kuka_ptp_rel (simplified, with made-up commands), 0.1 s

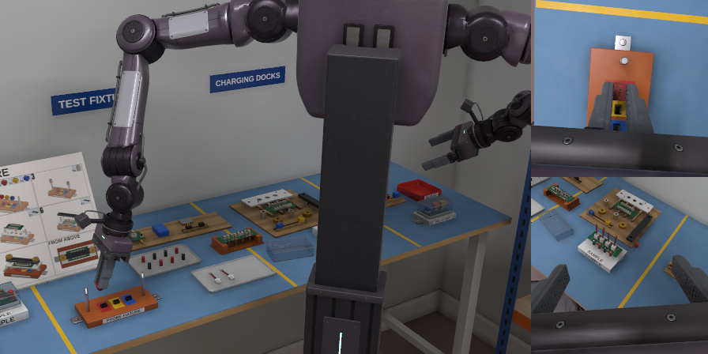R joints 1 82 -43 120 -20 21 -158, 346 -153 280, 21 83 -52, 97 -10 22, 110. L joints -11 81 -114 88 21 -20 48, -178 546 86, -23 23 -95, 70 71 0, 13. Torso joints 930. Base. Camera -1461 -111 922, 90 20 -38, 23 -97 2

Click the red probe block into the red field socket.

R: PTP_REL {A1 -0.04, A2 0.10, A3 0.01, A4 0.09, A5 0.09, A6 0.00, A7 0.04}
L: PTP_REL {A1 -0.05, A2 -1.56, A3 0.35, A4 -1.76, A5 -0.62, A6 0.12, A7 0.76}
L: GRIP(7.4)
